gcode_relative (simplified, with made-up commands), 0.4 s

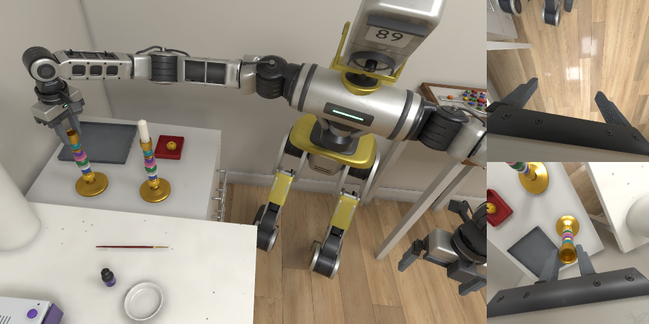R 368 -658 214, 0 -1 -100, 100 -1 1, 31. L 372 266 218, 0 0 -100, 0 100 0, 110. Base. Camera 789 -37 819, -65 -21 -73, -38 92 8

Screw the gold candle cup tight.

T1 G91 G1 X-0.7 Y-0.1 Z-0.4 A-0.3 B-0.3 C-44.3 S20.0
